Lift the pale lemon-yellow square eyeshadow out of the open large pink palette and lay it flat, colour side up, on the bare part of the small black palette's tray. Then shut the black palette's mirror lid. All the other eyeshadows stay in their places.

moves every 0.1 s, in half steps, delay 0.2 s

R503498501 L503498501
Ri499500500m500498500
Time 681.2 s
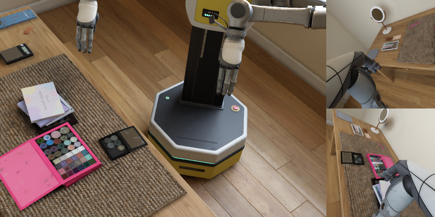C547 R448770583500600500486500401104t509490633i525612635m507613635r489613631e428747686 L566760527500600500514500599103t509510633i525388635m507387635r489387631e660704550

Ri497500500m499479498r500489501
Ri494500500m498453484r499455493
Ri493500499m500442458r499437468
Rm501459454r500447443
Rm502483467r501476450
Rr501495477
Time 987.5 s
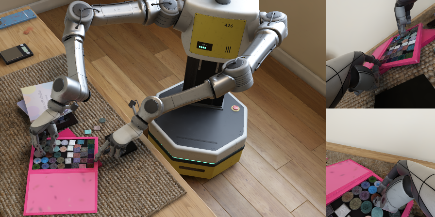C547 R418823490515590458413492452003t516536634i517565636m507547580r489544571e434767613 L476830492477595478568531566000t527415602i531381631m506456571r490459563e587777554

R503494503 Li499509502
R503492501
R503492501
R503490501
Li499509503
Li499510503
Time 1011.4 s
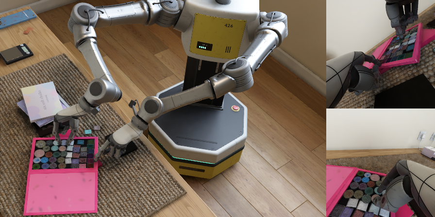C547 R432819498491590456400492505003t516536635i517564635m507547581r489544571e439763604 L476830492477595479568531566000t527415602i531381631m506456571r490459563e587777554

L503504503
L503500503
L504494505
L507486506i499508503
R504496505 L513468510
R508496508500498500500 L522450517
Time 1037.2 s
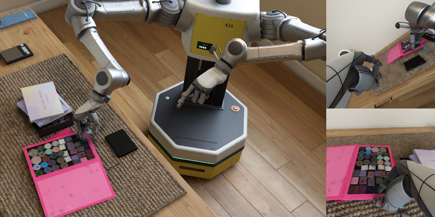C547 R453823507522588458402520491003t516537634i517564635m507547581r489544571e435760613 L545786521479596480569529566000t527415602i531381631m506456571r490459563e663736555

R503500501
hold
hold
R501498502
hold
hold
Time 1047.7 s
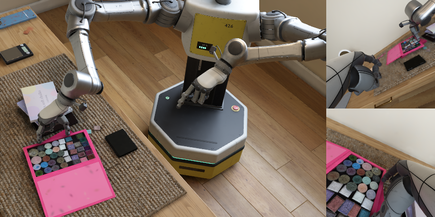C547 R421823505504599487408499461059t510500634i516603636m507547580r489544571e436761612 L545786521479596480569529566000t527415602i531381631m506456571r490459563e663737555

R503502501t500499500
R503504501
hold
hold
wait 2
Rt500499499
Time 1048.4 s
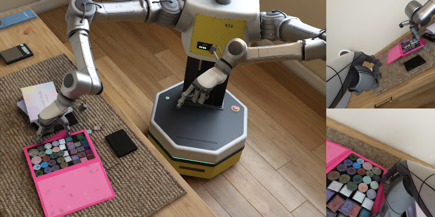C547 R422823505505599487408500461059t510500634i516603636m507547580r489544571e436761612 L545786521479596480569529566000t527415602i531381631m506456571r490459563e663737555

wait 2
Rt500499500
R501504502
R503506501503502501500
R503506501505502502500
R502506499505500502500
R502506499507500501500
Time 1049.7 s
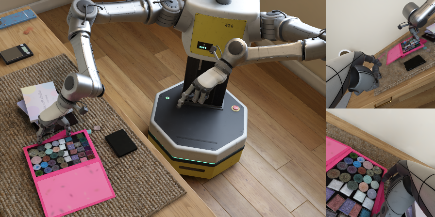C547 R422823505503600494408500462061t510498633i516603635m507547580r489544571e438761608 L545786521479596480569529566000t527415602i531381631m506456571r490459563e663737555

R501508502t500501500i501498500
Ri501497501
Rt500505500i501493501m500500499r500500499
Rt500510501i501488502m500500496r500500497
Rt500507501i501491501
Rt500504500i501493501m500500496r500500497
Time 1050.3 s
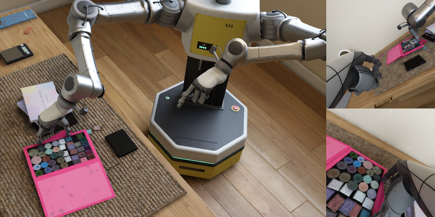C547 R422823505503600495408500462058t510501634i516603635m507547579r489544570e438761607 L545786521479596480569529566000t527415602i531381631m506456571r490459563e663737555

Rt499501500i500496501m500500497r500500497
R503508503t499500500i500497501m500500497
R503508503502502499500i500498501m500500499r500501499
R504508505502506499500t499498500i500498500m500500501r500500501
R507506506502508499500t499499500i500497500m500500502
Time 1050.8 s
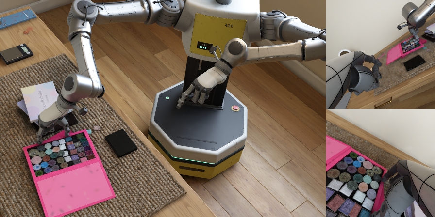C547 R422823505503600495407501462055t511503635i516602636m507547574r489544566e438761607 L545786521479596480569529566000t527415602i531381631m506456571r490459563e663737555

R509506507502510499500t500504500i500493501m500500501
R509506507502510499500t500503500i500493501m500500498r500501498
R510506504502510499500t500501500i500495501m500500497
R510508504502510499500t499498500i500496500
R509508505502510499500i500498500m500500501
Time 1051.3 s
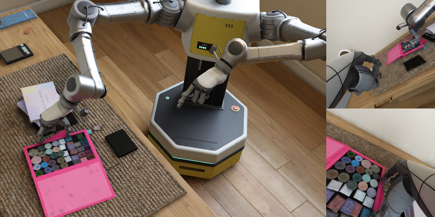C547 R423823506502600495405501470052t511506635i517602636m507547574r489545565e439761606 L545786521479596480569529566000t527415602i531381631m506456571r490459563e663737555

R509506507500510500500t499496499r500499502
R509506507500510500500i499499500m500500503
R509506507502510499500r500499503
R509506505502510499500m500500502
R509504505502510499500t500498500m500500502r500500502
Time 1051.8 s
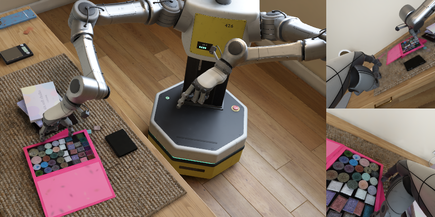C547 R425823507502600495403501478056t511502634i517603635m507547576r489544567e440761605 L545786521479596480569529566000t527415602i531381631m506456571r490459563e663737555

R509504505500508500500
R508504503500508500500t499495500i500502500m500500504r500500503
R503498501500500500500m500500503
hold
Rt500501500
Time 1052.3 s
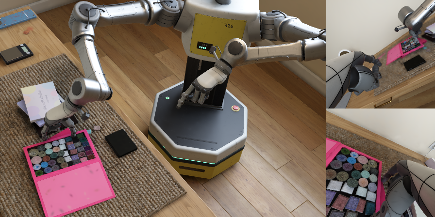C547 R426824507503600496401502483060t510499634i516603635m507547580r489544571e440761603 L545786521479596480569529566000t527415602i531381631m506456571r490459563e663737555

Rt500501500
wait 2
R501494502
R501488502
R500484504500494500500
R498486505501486502500
R497488508501480502500
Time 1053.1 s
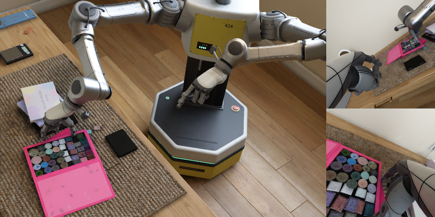C547 R425822507503600495402502482059t510499634i516603635m507547580r489544571e440760604 L545786521479596480569529566000t527415602i531381631m506456571r490459563e663737555

R495490509499476503500
R494492507499476503500
R494494507501478502500
R498496505501484502500
R500496504500488500500
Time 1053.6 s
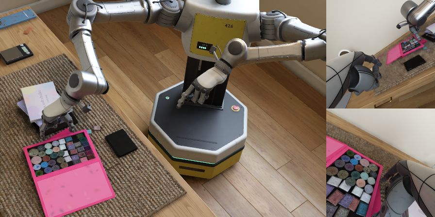C547 R424820509501600496407500463059t510499634i516603635m507547580r489544571e437760610 L545786521479596480569529566000t527415602i531381631m506456571r490459563e663737555

R500496504
hold
hold
hold
Rt500498500i501503499m500500502
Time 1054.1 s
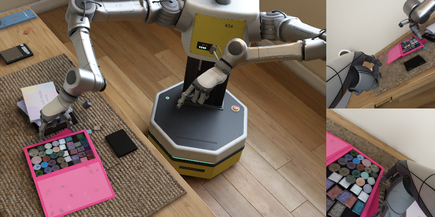C547 R423820509502600497410500457059t510499634i516603635m507547580r489544571e436759612 L545786521479596480569529566000t527415602i531381631m506456571r490459563e663737555

Rt498488498i502514494m499507515r499500508
Rt497475492i505528486m498535537r498512532
Rt496468485i507533480m499572536r497553549
Rt497473483i506522485m501580515r498593529
Rt499485488i504513489m502556497r501579507
Rm501525493r503543490
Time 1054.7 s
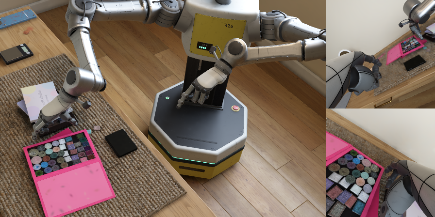C547 R423820509502600497410500457104t506469623i523637617m505613622r486593623e436759612 L545786521479596480569529566000t527415602i531381631m506456571r490459563e663737555

Rm500512495r502516491
Rr501509494
R504502498500506500500r500506496
R506510493501516497500m500502499
R507518491501518497500
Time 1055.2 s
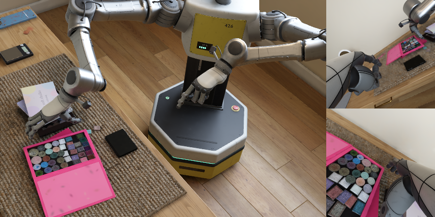C547 R423820509502600497409500458104t506461615i525642612m506642612r489643608e436760611 L545786521479596480569529566000t527415602i531381631m506456571r490459563e663737555

R507522491
R506520493
R506518498
R504512500e505500491
R503508501e505498491
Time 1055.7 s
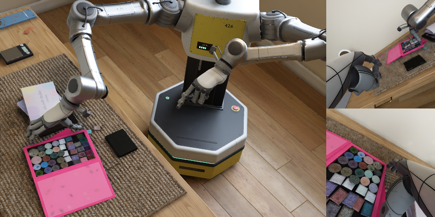C547 R424826507503600497406502466104t506461615i525642612m506643612r489643608e438762607 L545786521479596480569529566000t527415602i531381631m506456571r490459563e663737555

Re503504492
R503500501
hold
hold
hold
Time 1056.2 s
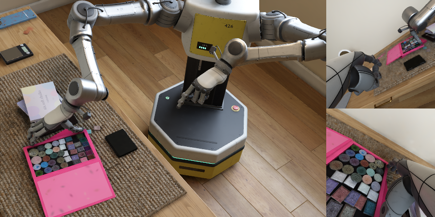C547 R425828507503600497406501465104t506461615i525642612m506643612r489643608e438762606 L545786521479596480569529566000t527415602i531381631m506456571r490459563e663737555

R501498502
R501502502500502500500
hold
R503502503
hold
R501502502
Rt500500499
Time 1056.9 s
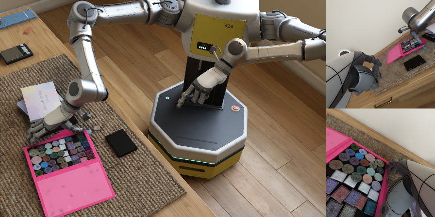C547 R425829507503600497406502466104t506461615i525642612m506643612r489643608e438763606 L545786521479596480569529566000t527415602i531381631m506456571r490459563e663737555

R503502501
hold
R501502502
R501504502
hold
hold
Ri500499501
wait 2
R503504501500500500500
hold
R503506503t500499499
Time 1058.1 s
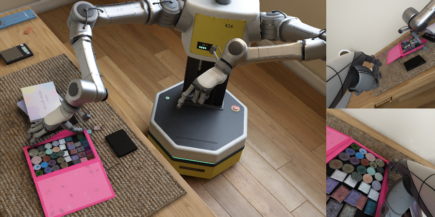C547 R425829507503600498406502466104t506461614i525643611m506643612r489643608e438763606 L545786521479596480569529566000t527415602i531381631m506456571r490459563e663737555

R503504503501504502500
R503504503501506502500
R506506504501506502500i500498502
R506506504500506500500
R506504504498508501500
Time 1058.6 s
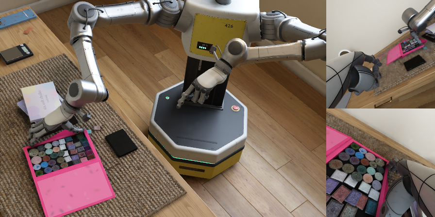C547 R425829507503600498405502468104t506460614i526643611m506643612r489643608e439763605 L545786521479596480569529566000t527415602i531381631m506456571r490459563e663737555

Ri499496503
R503506503501504502500
R503506503i498496502
hold
R503506503i498496503
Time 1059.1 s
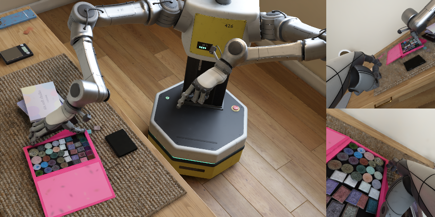C547 R426829507503600497404503472104t506460614i526643611m506643612r489643608e439763605 L545786521479596480569529566000t527415602i531381631m506456571r490459563e663737555

hold
R503498501500500500500
Ri498496503
R503496503499504503500
R504486505
R502470504500502500500
